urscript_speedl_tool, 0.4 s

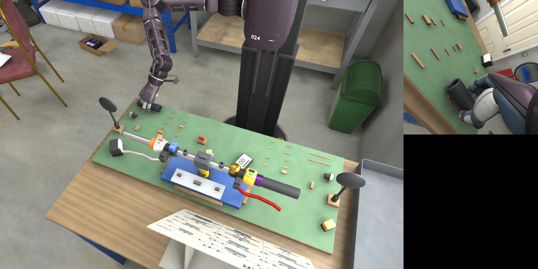R -272 843 787, -31 94 13, -39 0 -92, 29, tips 13 16 104, 20 57 106, 5 58 106, -8 33 55, -18 33 50. Base. Camera 1725, -4 80 59, 100 5 0

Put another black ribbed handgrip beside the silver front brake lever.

speedl(in_tool([-0.014, 0.013, -0.039, 0.00, 0.00, 0.00]), a=5)
rq_move(218)
set_thumb([0.007, 0.059, -0.024])
set_index([-0.003, -0.029, -0.011])
set_middle([-0.002, -0.028, -0.012])
set_ring([0.000, 0.000, -0.007])
set_little([0.002, 0.001, -0.007])
set_base([0.000, 0.000, 0.000])
